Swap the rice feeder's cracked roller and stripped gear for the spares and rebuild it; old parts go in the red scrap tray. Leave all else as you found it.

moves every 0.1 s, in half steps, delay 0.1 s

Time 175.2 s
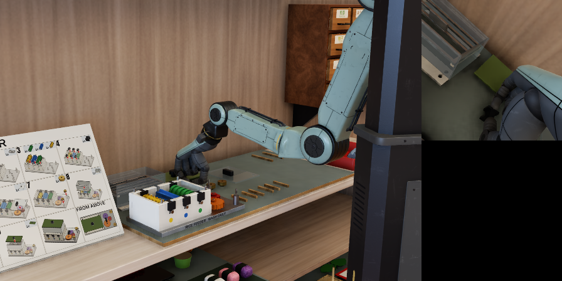C514 R488642668506600496422507563006t523537629i524572631m508552583r487549574e574590597

R500486500
R500472500m500501497r500501497
R500446500
R501422498
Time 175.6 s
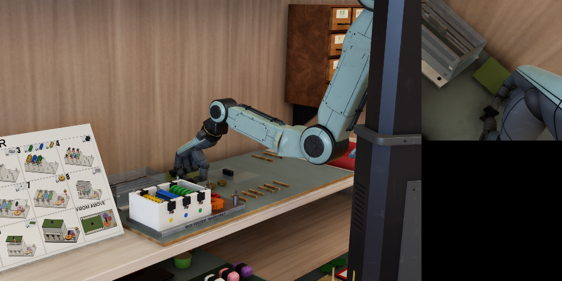C514 R488639668506600496422507563007t523537629i524572631m508552578r487550570e574590597

R497404490m500501498r500502498
R492404477500502497500
R478428448500504497500
R465458417498504499500
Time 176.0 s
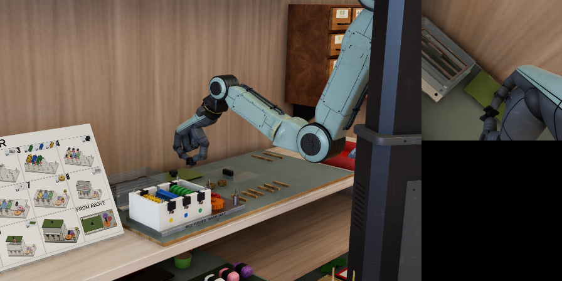C514 R486618664506600496423507564007t523537629i524572631m508554576r487552567e570589598

R461482399498504499500
R460494396498506499500
R460498396498506499500
R459500398498506499500
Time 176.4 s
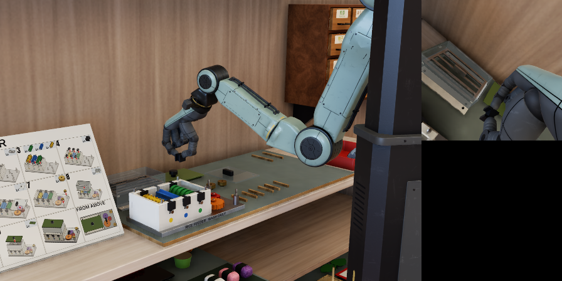C514 R479614645506600496426507567007t523537629i524572631m508554576r487552567e569590592

R459500398500506500500
R461502399500506500500
R466514413497504500500
R472526429497504500500
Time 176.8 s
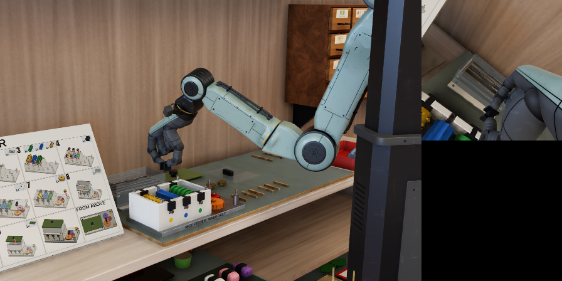C514 R469615620506600496429507570007t523537629i524572631m508554576r487552567e566590583

R484530460
R495526487
R500516500
R500506500
